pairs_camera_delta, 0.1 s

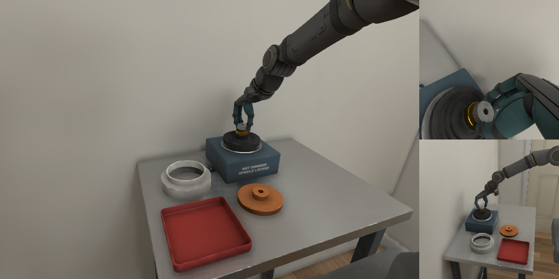R 98 -39 688, 1 92 40, -49 -34 80, 20, tips 7 22 104, 18 57 106, 3 53 105. Base. Camera 374, 2 -91 -41

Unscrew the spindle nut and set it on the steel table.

position x=-2 y=-2 z=-2 rotation rx=+0.6 ry=-35.3 rz=-14.1 grip=-15 thumb thumb_x=+3 thumb_y=+18 thumb_z=-5 index index_x=-1 index_y=-15 index_z=-5 middle middle_x=+1 middle_y=-6 middle_z=-2 | base forward=+0 left=+0 turn_left=+0.0
